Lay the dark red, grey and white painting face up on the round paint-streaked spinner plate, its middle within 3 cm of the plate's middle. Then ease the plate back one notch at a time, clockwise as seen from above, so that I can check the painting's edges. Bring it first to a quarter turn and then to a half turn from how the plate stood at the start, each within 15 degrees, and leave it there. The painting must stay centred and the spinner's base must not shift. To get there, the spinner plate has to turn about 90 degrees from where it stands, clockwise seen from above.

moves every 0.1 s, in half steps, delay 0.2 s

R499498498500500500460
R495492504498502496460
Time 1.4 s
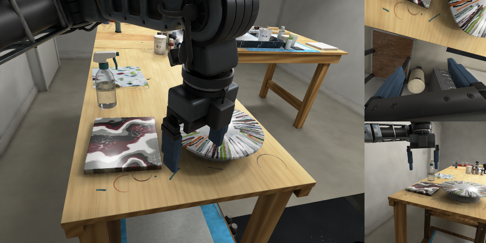C532 R515567333502599510577492564094e448516387

R489484514495508494460
R481476529490514489500
R473472542486520485500
R466472549483520479462
R463474553486520476500
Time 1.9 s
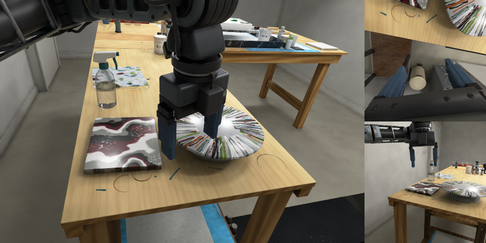C532 R512564338508600505580491559080e440519388

R463480553487520473500e378562494
R463484553489518472500
R461490554490516469500
R460498555493514468500
R458506556496512469500
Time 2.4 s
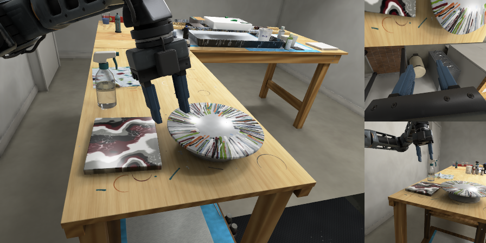C532 R503559352530595490586478546046e410534388

R458512556498510468500
R458518556502508468500
R455526555504504467500e423598428
R455534555508504470500
R453540556510502471500
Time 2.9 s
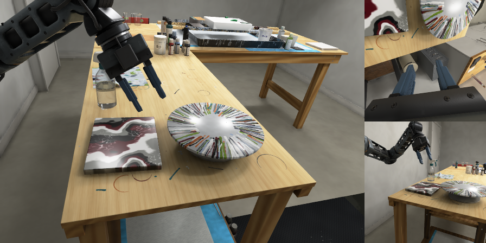C532 R491562368555582484580454538046e385559376

R453546551514500473500
R453554549517498476500
R452558547521498479500
R451562546523496483500e484578401
R452566543524496486500e490570405
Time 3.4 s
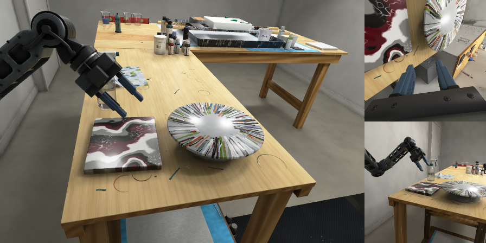C532 R480574380572569491567433532046e372585353

R453570540525496488500e500566407
R457566536525496492500
R465554528522494496500
R475542521517496499500
R481532516513498500500
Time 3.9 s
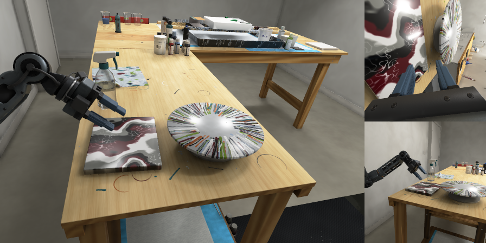C532 R466593393581559509557419516046e371604329

R488518508510498502500
R496506502
hold
hold
R499496498
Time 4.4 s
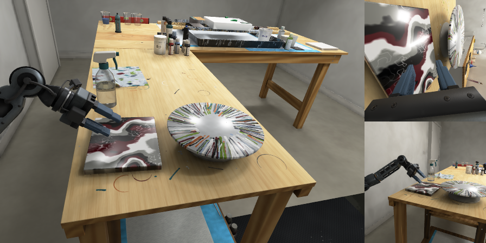C532 R463599395580557515556418510046e373609320

hold
hold
R501494497
hold
hold
hold
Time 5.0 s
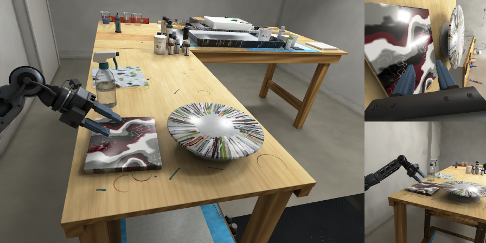C532 R462599395580558515557418511046e373609321

R499498498
R497502499
R496506502
R498508501
R501508497
R501508497
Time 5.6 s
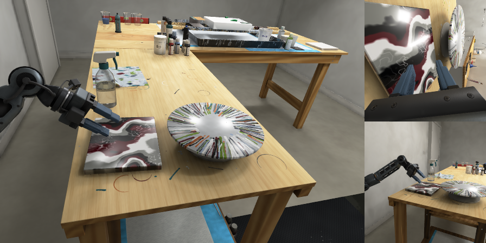C532 R462600396580558515557418511046e373609320

R502508499
R502508499
R502508499
R501508497
R501508497
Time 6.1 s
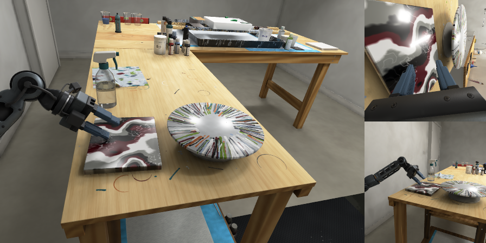C532 R462603396580558515557418511046e374611319

R501508497
R502496499
hold
hold
hold
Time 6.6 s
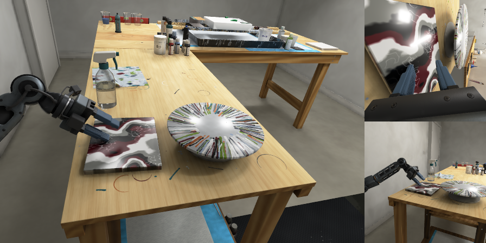C532 R462604396580557515557418511046e375612317

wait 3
R499500498
R499504498
R494506496
R487506495500500500500
R479504492
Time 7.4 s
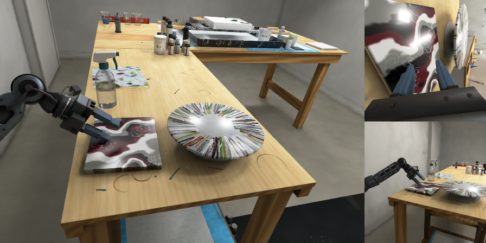C532 R462604396581557515556418510045e375612317

R472504491
R464504489
R461504488
R458504487
R458504487
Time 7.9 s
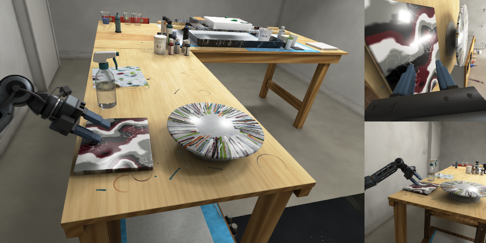C532 R454605394581557516556418510045e373612313

R464506489
R471506490
R479504492
R484504494
hold
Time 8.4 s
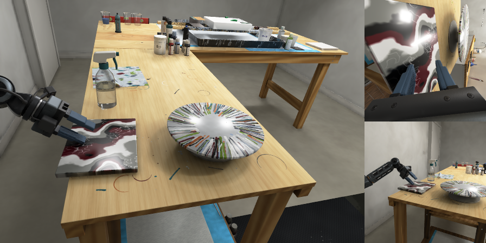C532 R445605391581557516556418510045e371612307

hold
R501496497500500500500
R496490497501500497500
R489482496500500496500
R473476495501500488500
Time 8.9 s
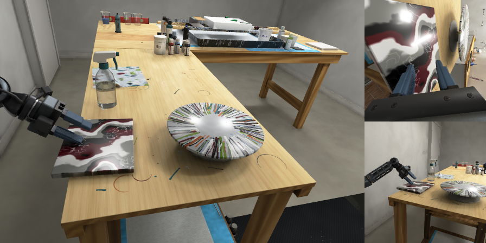C532 R443604391581556516556417510046e370612306

R458476491503500483500
R448484489504500480500
R447496490505500478500
R447506492505500478500
R452514492504500476500e524518466
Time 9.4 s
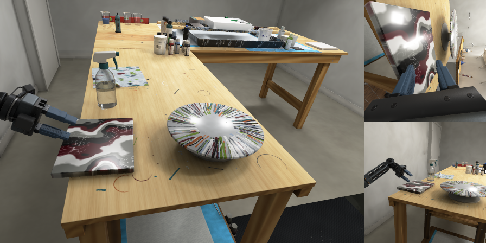C532 R435600389587547517546412509046e371614300

R456522492504500476500
R463528493506500475500
R475532494507500472500
R488534497506500471500
R507532501504500471500
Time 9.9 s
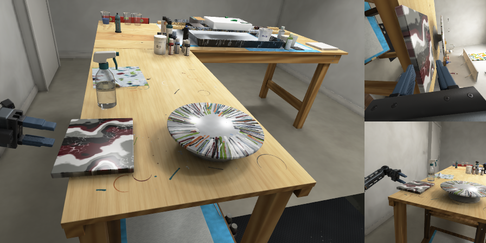C532 R422605388595526519526403505046e379619292

R524526504505500473500
R534516506504500480500e544516503
R538506506501500488500e530510503
R533498504
R526496503
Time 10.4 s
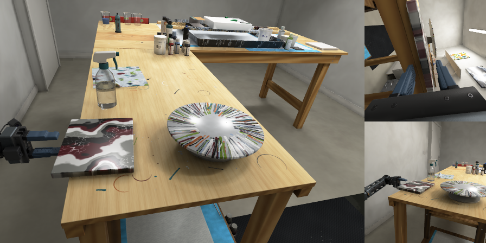C532 R426613388598501519501400500046e393625292

R513496500
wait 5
R502498499
hold
hold
hold
R502498499502500499460
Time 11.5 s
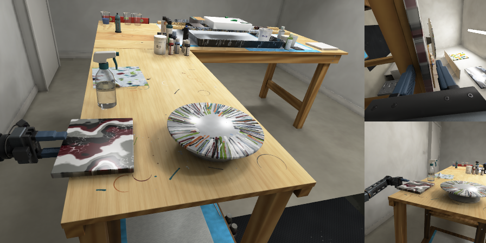C532 R430613389598500519500400501046e396626292

R501498497502500499460
R501496497500500500460
R501496497500500500460
R502498499500500500467
hold
hold
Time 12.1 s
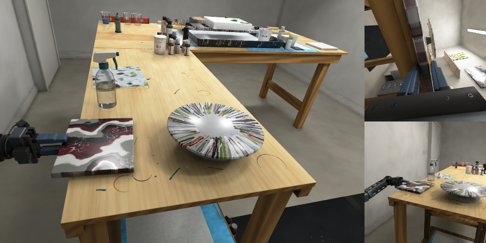C532 R430613389598499519499400500024e397626292

hold
hold
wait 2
R501478497
R502458499
R509436500
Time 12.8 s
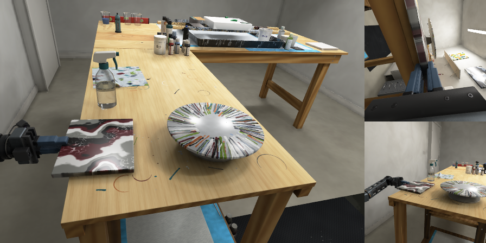C532 R430613389598500519500400500014e397626292

R519422502e476492509
R531418505e476490514
R545428510e481492520
R547452511501502497500
R542474509
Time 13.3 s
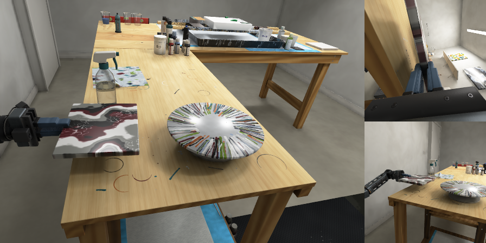C532 R435596390598500519500400500014e391624294

R524488504
hold
hold
R521496503501502497500
R545494512501504497500
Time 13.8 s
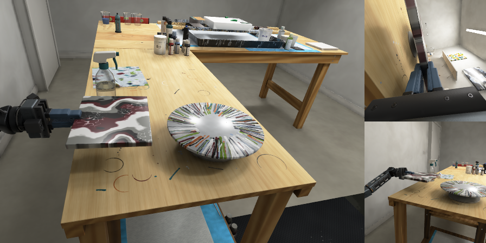C532 R441592392598500519500400500014e391624297

R573496518501506497500e503496530
R589496524499506498500e500494538
R598498524499506498500e504494545
R600496523501508497500
R603496520501508497500
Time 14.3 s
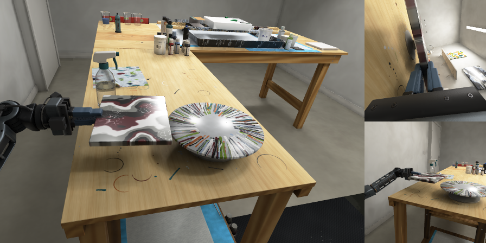C532 R457592397599499514499400500014e391623303

R603496517500506500500
R603500515500504500500e509490551
R600502514499504498500
R588504513501504497500
R574502511
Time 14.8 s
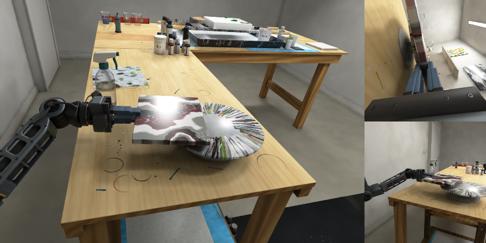C532 R484592402600499508499400500014e393621316

R553500510
R538498506
R520498504
R507496501
hold
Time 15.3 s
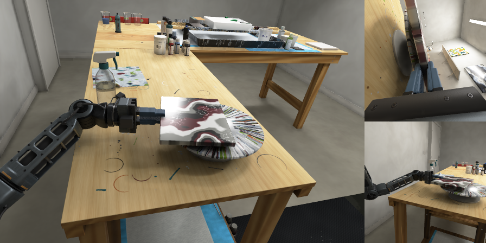C532 R499593405600499507499400499014e397619326

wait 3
R499496498499500498500
hold
hold
R501494497
hold
hold
R499498498
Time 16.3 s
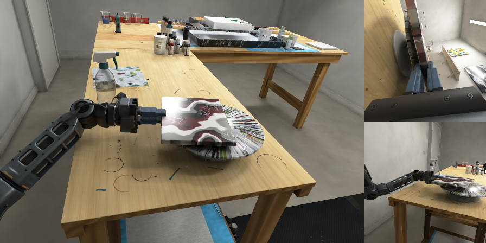C532 R499593405600499507499400500014e398619326

R499502498501500502500e493494503
R501504497
R501504497
R501506497
R500504500
R500504500
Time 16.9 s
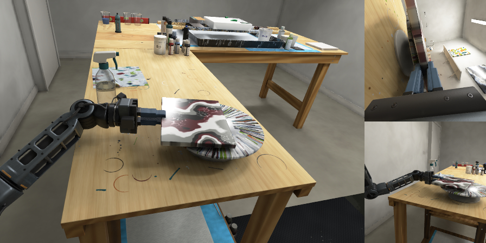C532 R499595405600500507500400500014e397619326

R501504497
R501504497
R501506497
R501506497
R501496497500500500500
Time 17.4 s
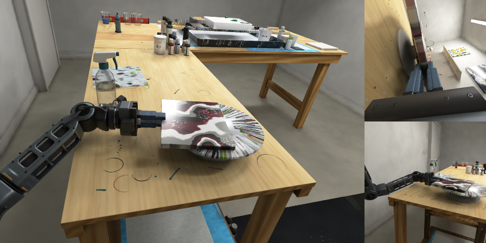C532 R499596405600500507500400500014e398620325

hold
hold
hold
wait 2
R502498499499500503516
hold
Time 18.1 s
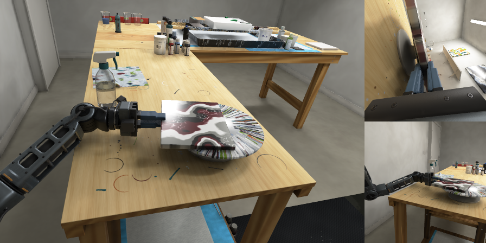C532 R499597405600499507499400500014e398620325

hold
R499498498500500500500
hold
hold
hold
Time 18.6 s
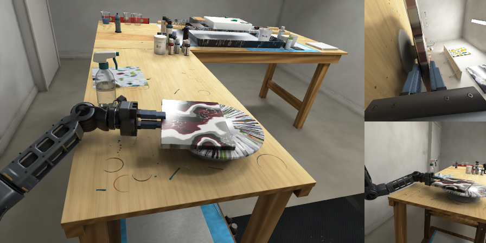C532 R499597405600500507500400500027e398620325

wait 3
R499496498499500503500
R492496497
R480496496500500500500
R471496496
R473496495
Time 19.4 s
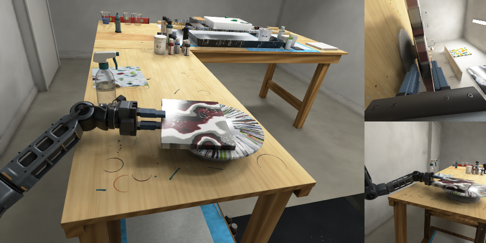C532 R498597405600501507501400500030e397619325

R485496496
R496498497
hold
hold
R502496499500500509470
R504494498501500520500
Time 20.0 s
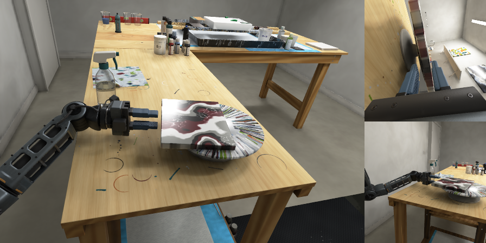C532 R493597404600501507501400500030e396620323

R503492496499500529500e453464540
R501492497497500535500
R500494496498500538500
R499494494498500538500
R498496492498500538500
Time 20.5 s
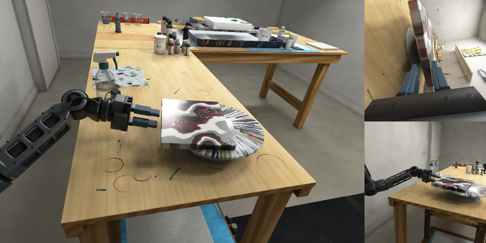C532 R494596404598519507519402502025e388613330

R499498494497500539500
R507498497497500535500
R519498498499500529500
R530498499500500518500
R538498500
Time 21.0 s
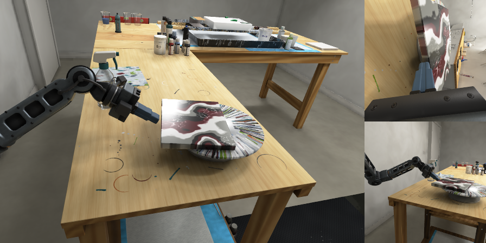C532 R493596404587549506549413503000e380599346

R542498500e521490525
R542498500
R542498500
R542498500
R538498500
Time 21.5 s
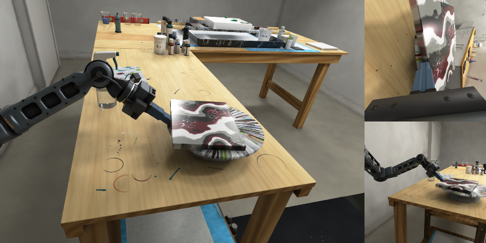C532 R503596404582557506557418504000e384594355

R529498500
R521498499
R515498499
R497498499
R481498498
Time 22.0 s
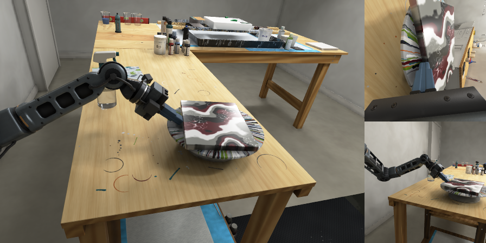C532 R511596404582557506557418504000e390593359

R476498496
R480496496
R488496497
hold
hold
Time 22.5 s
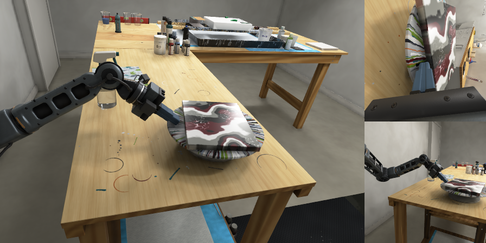C532 R508596404582557506557418504000e388594357

hold
R499498498
R497500499
R496504497
R497508499
R499510498
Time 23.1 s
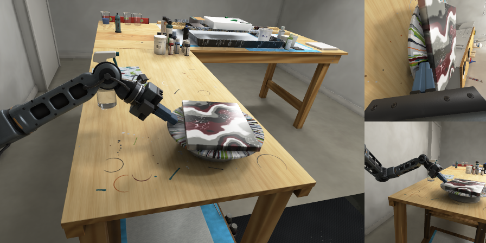C532 R507596404582557506557418504000e387594356

R499496498
hold
hold
hold
hold
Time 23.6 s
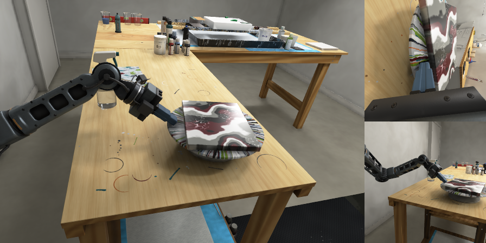C532 R507596404582557506557418504000e387594356

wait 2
R501500497
R501502502500502500500
R500504509
R501504520498504501500
R502502528499506503500
R504502536499508503500
R507504543499510503500
